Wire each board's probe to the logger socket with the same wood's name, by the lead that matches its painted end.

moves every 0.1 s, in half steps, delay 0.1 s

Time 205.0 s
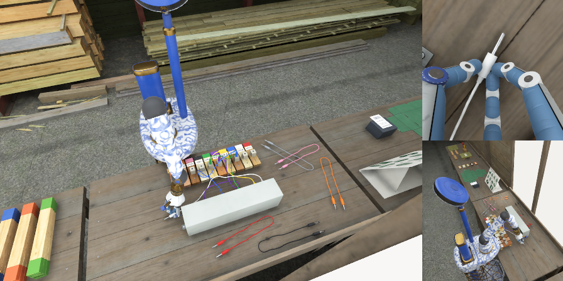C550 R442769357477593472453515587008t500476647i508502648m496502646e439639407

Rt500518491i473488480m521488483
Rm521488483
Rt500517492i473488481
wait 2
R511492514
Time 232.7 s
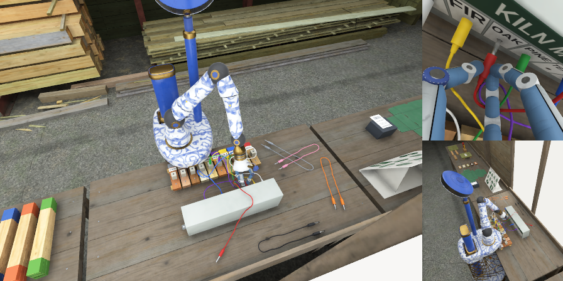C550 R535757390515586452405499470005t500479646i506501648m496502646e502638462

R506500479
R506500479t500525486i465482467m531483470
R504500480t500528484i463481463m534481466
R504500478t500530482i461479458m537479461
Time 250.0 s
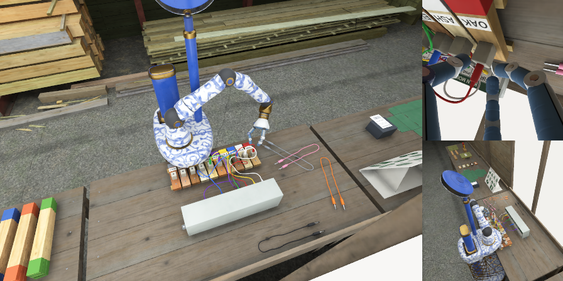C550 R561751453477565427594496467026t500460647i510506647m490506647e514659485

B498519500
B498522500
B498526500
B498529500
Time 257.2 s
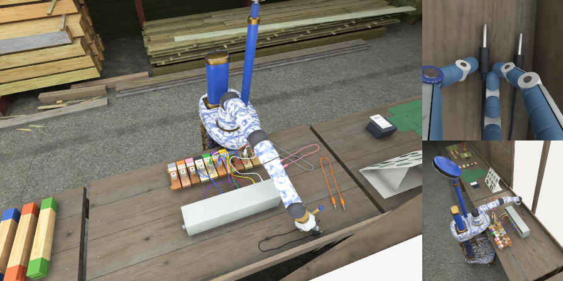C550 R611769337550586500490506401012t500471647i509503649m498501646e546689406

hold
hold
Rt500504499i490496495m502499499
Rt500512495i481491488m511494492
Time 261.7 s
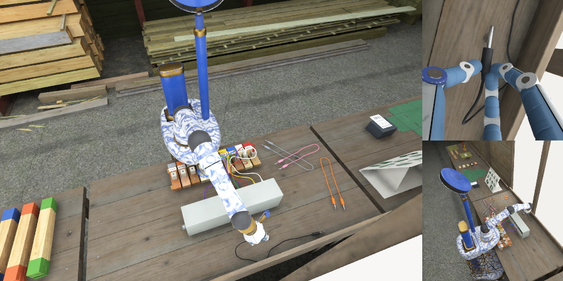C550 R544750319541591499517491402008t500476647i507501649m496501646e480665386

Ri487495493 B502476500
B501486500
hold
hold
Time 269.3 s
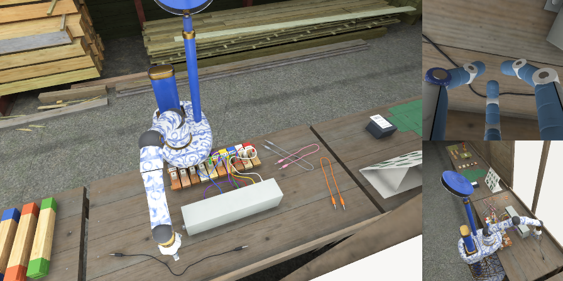C550 R452758311501600501600499492024t500480646i518510646m483510647e437658381

R570494498513562479500
R574496497515562479500
R578496497517564478500
R585494496521562479500
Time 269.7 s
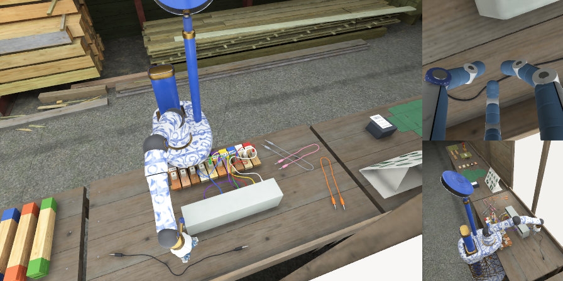C550 R469757311519598507583488445024t500480646i518510646m483510647e440662379

R595494497522560482500
R603494498524556484500i499500500
R609494498526552485500
R612496496525548487500
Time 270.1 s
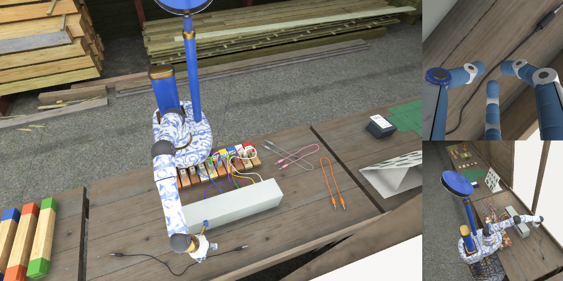C550 R491756310536593512549492413024t500480646i517510646m483510647e447667376

R609498498522542488500
R594506499517530491500
R574514497511520493500
R547522497506510495500
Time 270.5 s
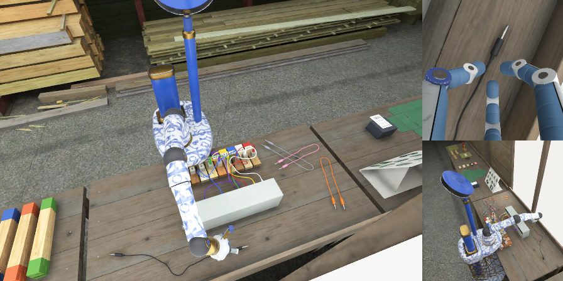C550 R514756310546587515524504403023t500480646i517510646m483510647e457677374

R525524499
R508516500
R502506501
R500500500
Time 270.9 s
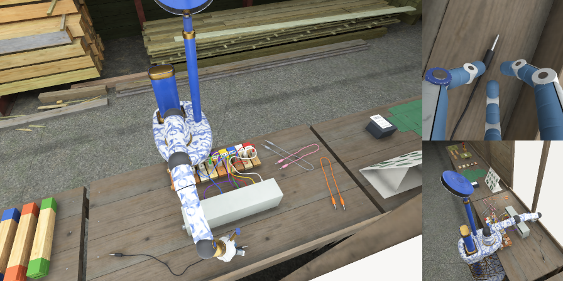C550 R519760310548587515521506402023t500480646i517510646m483510647e461683373

hold
Rt500490500i495497501m506496500
hold
Rt500489500i495496500m506496499
Rt500488500i496497499m503498499
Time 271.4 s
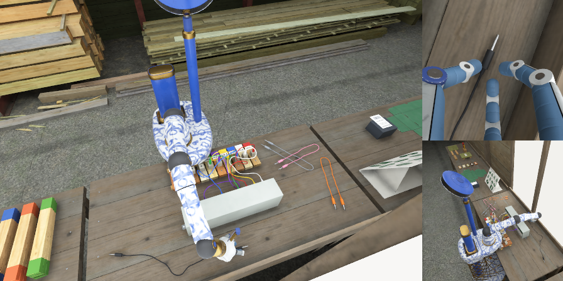C550 R519760310548586515521505402023t500473646i514509647m487508647e461683373

Rt500490500
hold
hold
hold
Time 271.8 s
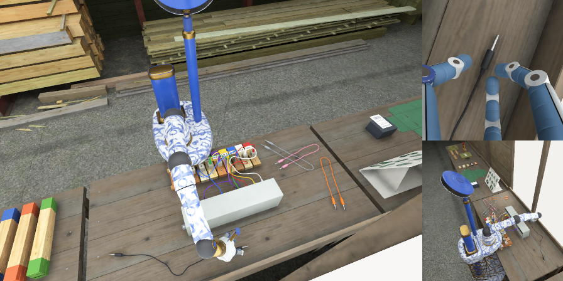C550 R519760310548587515521505402026t500461646i511506647m489506646e461683373

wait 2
R506518502494498498500t500505500i496498500m504498500
R514536502489494497500
R514540502489494497500i496498500m504498500
R510534501490496497500t500505500i495497500m504498500
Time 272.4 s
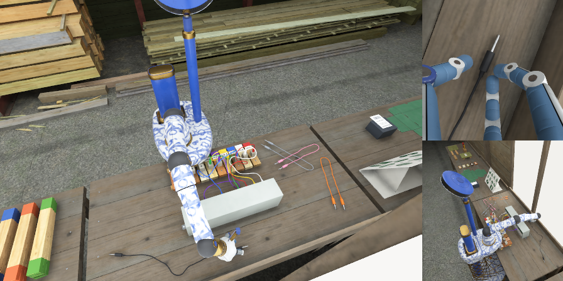C550 R521765310549586512524500403019t500465646i508504647m492504647e461683373

R504524501494498498500i496498500m504498500
R500516500t500505500
Rt500505500
R500512500499500502500
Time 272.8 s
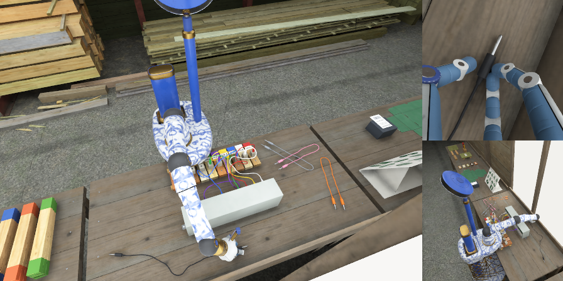C550 R522769310550586510525496403014t500468646i508503648m496503647e461684373

Rt500505500
Rt500505500
Rt500505500
Rt500506500
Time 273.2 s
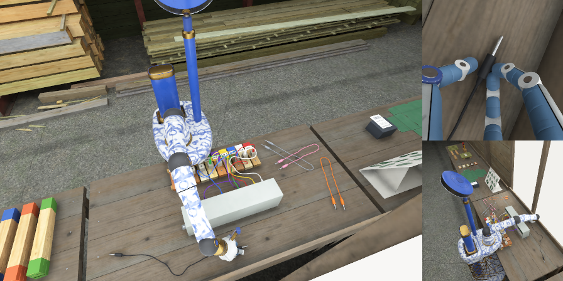C550 R521769311549586510525497403013t500470647i508503649m496503647e461684373

hold
Rt500507500
Rt500507499
Rt500507499
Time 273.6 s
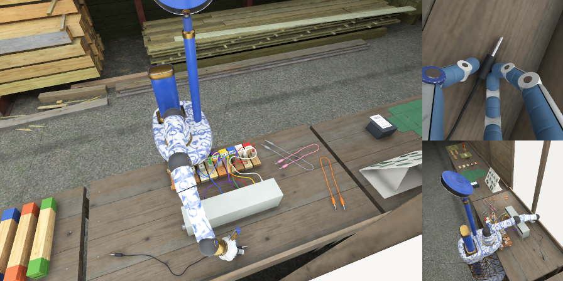C550 R521768311549586511525497403012t500473648i508503649m495503647e461684373

Rt500507499
hold
Rt500505498i491496495m506497497
Rt500513495i481491488m515491490
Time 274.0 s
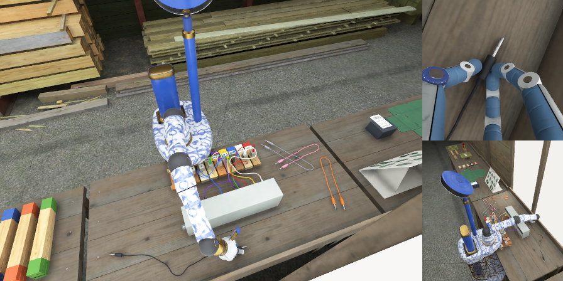C550 R521768311549586510525497403009t500476647i508503649m495503647e461684373

Rt500520491i473486480m523487482
Rt500521490i471486477m525486479
hold
hold
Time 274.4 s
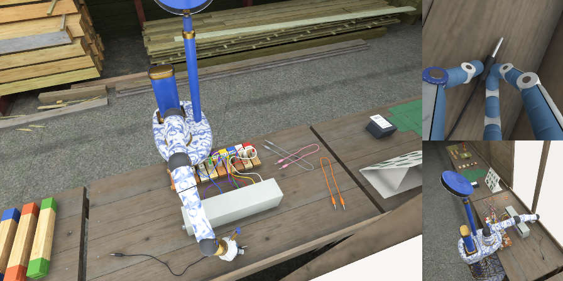C550 R522769311549586510525497403006t500478646i506501647m496502646e461684373

R501502498500500500500
hold
hold
hold
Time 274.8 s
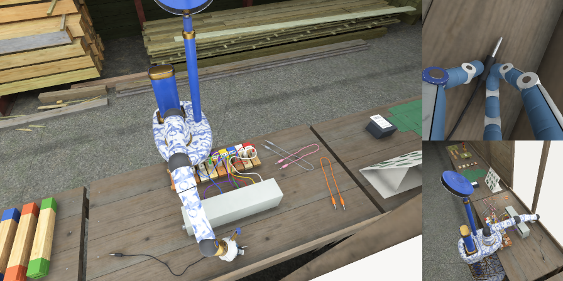C550 R522769311550586511525497403005t500478646i507501647m497502646e461684373

R500500500
hold
Ri473486478m524486480
Rm523486480
Rt500517492i476487480m520487482
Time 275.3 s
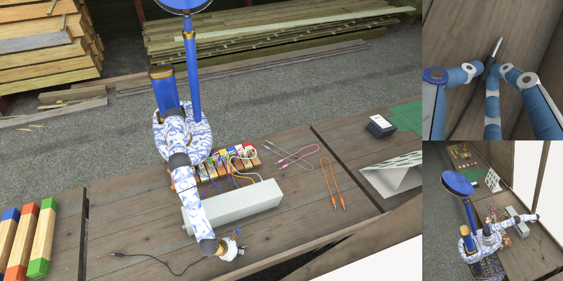C550 R522769311549586510525497403005t500478646i507501647m497502646e461684373

R500504500t500508497i490494493m508494493
R501508498t500499500i503500500m497500500
R501510498498500501500i504500500m496500500
Rt500498500i505500500m495501500
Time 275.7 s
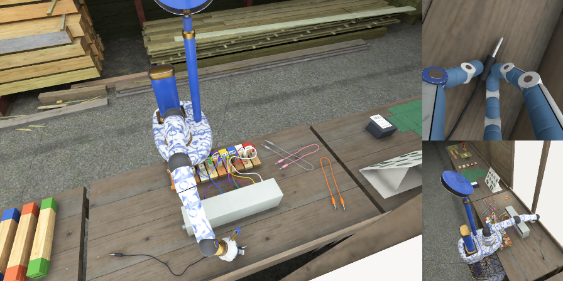C550 R522769310550586510525497403008t500477646i508502647m495503646e461684373

Rt500498500i504501500
R500510500500500500500t500496501i504502500m494501501
Rt500495501m495502502
Rt500494501i501501500
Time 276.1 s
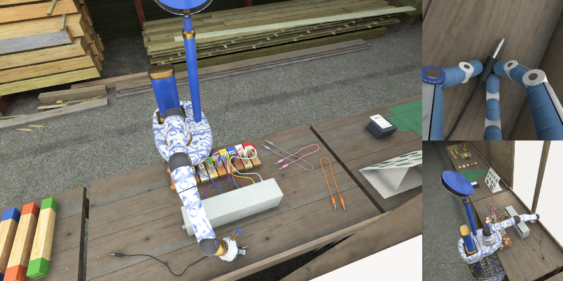C550 R522769310549586510525496403013t500477645i513503647m494504644e461684373

R500508500t500494502m495502503
R500504500t500493502i499500500m494502503
R498486499m494503504
R496458501t500494502i499500500
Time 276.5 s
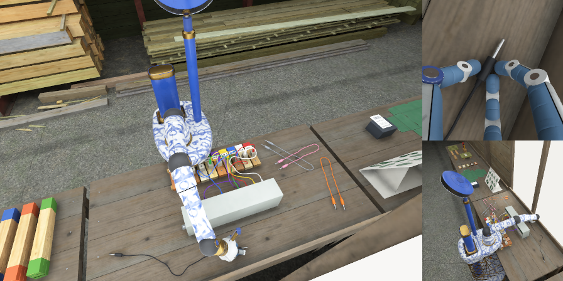C550 R522769310549586510525497403017t500473645i513504647m493504645e461684373

R490440497t500501501i500501500m496502502
R483444495498498499500t500504500i503504499m495503499
R485474495t500505500i505505500m494504499
R492510498t500504500i505505500
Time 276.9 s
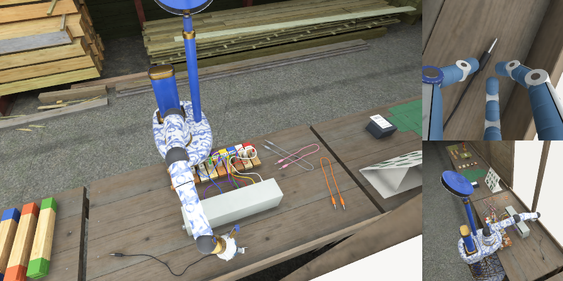C550 R519758309549587509526495404022t500472647i513506647m487507647e459677374

R500520500t500504500i503503500
R500512500t500504500
R500502500t500504500
Rt500504500
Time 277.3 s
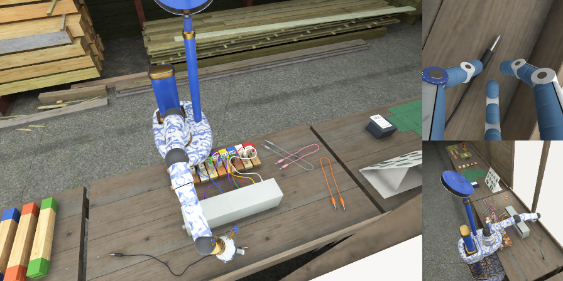C550 R519761309549586509526495404025t500477647i517510647m483510647e459678374

Rt500497500i497499500m502499500
Rt500489500i494497500m506497500
hold
Rt500488500i495497500m505497500
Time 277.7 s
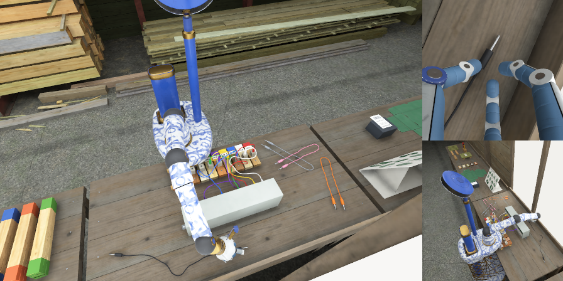C550 R519761309549586509526495404024t500472647i514508647m486508647e459678374

Rt500490500
hold
hold
hold
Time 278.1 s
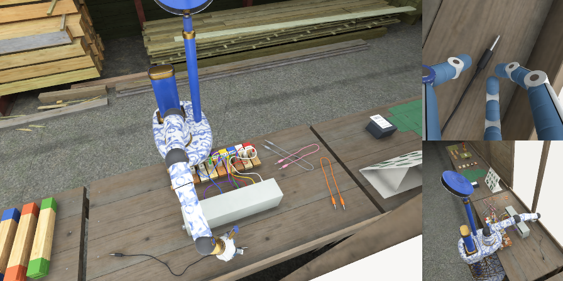C550 R519761309549586509526495404026t500461647i510506647m489506647e459678374

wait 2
R506518502508506502500t500504500i496498500m504498500
R510534503513512504500t500505500i495497500m505497500
R510540501511510503500t500505500m505497500
R506532502510508503500t500505500i496497499m505497499
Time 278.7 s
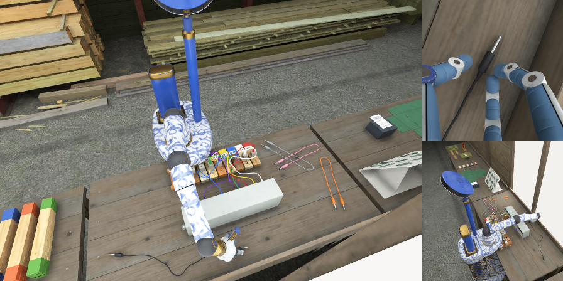C550 R520764310548587512522501402021t500463647i508505647m492505647e461683373

R504524501t500505500m504498499
R502516501t500505500
Rt500505500
Rt500505500
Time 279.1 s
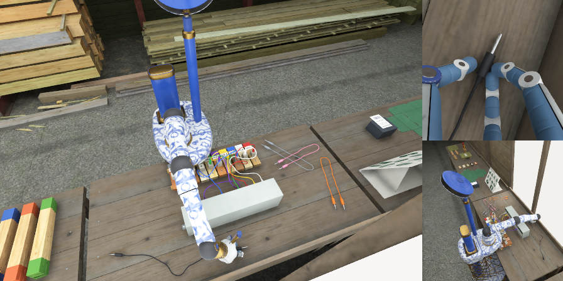C550 R521769310548587513518505402012t500469647i509502648m497501646e463689373

Rt500506500
R500510500t500506500
Rt500506500
Rt500507500
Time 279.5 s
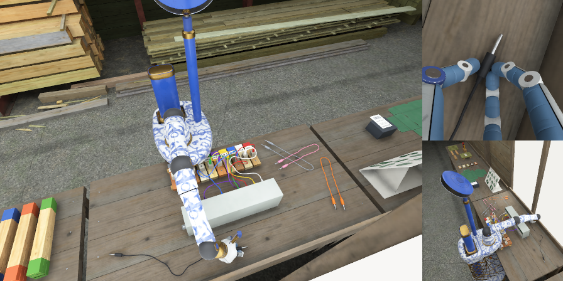C550 R521769310548587514518506402010t500473647i509502648m497501646e463689373

Rt500506498i490497496m504498498
Rt500513494i481492488m513492491
Rt500519491i473488481m521488484
Rt500520490i472487479m522487482
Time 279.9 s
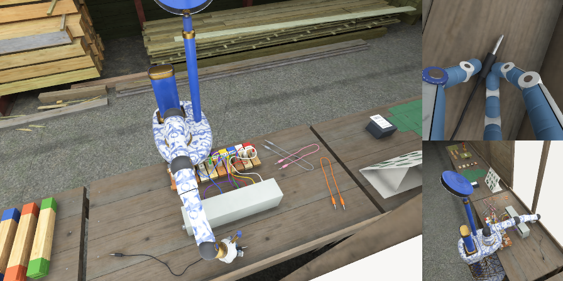C550 R521769310548587514518506402008t500476647i508502648m497501646e463689373

R501504498t500519491
R496482499498502499500
R490452499498508499500
R488414505498526501500t500516493i476490483m519489485
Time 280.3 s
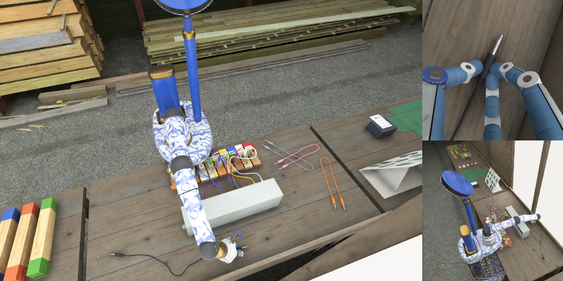C550 R520768310548587514518506402006t500477646i508500647m498501645e462687373

R490392514498544501500t500513495i479492487m515492489
R489390524497552503500t500514494i478491485m517491488
R485398535497554503500t500516493i476490483m519490486
R481414561498552501500t500518492i474489481m521488483
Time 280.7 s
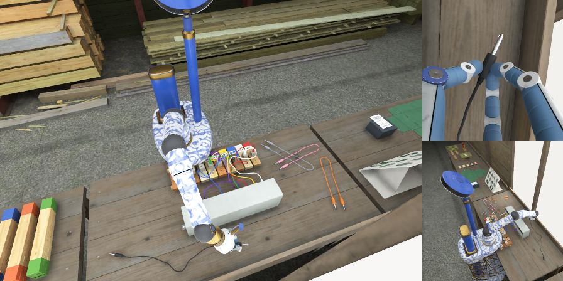C550 R518747312549587498489504401006t500477646i508501647m498501645e458659381

R473432582498546501500i473488479m522488482
R473456584499532502500t500518491
R475478574501520502500
R481490555501512502500i473488480
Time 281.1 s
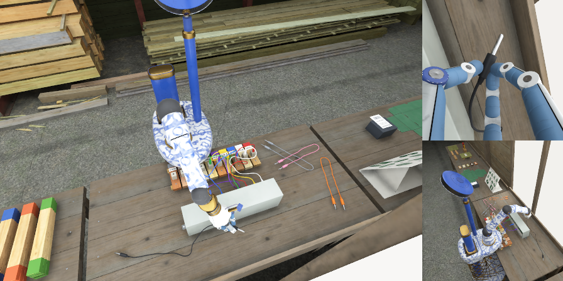C550 R512731329544587478454501411006t500478646i508501647m498501645e455631405

R488494538502506501500t500518492
R496498522t500515494i475490483m519489486
Rt500512495i479492486m515491489
hold
